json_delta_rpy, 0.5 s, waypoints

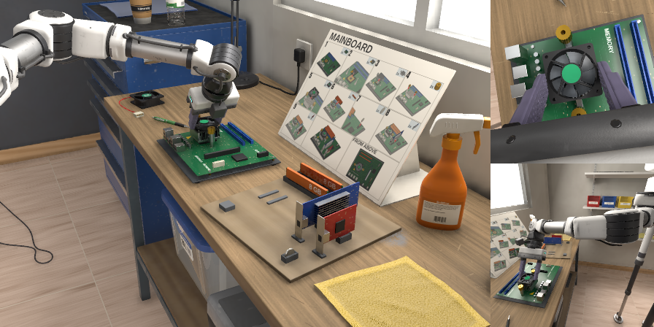R 753 290 871, 1 59 -81, 100 -2 0, 59. Base. Camera 284 -861 1363, 40 80 -44, 89 -45 -1

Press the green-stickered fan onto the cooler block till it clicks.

{"arm": {"position": {"x": -0.7, "y": 0.8, "z": -1.9}, "rotation": {"roll": -0.9, "pitch": 0.2, "yaw": -0.1}, "grip": 0.46}, "base": {"forward": 0.2, "left": 0.4, "turn_left": 0.0}}
